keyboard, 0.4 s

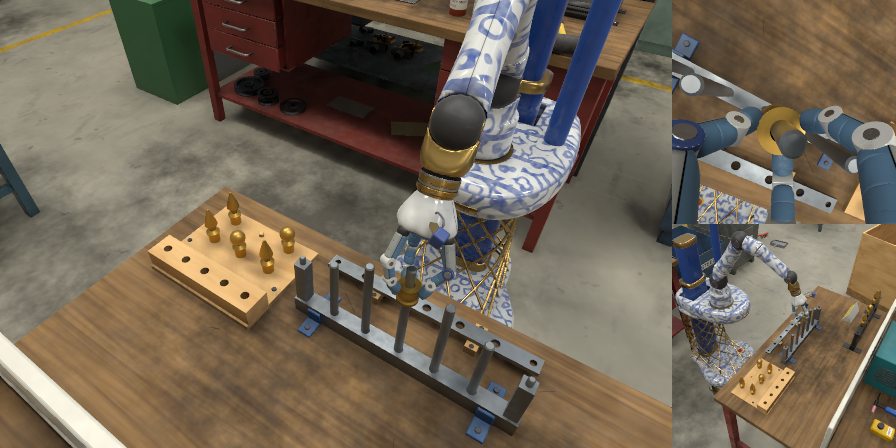R 111 573 463, -21 90 -37, -83 4 56, 30, tips 0 -27 147, 19 11 147, -17 8 146. Base. Camera 777, 0 69 72, 100 0 0

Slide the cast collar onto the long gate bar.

> f64 j1 x15
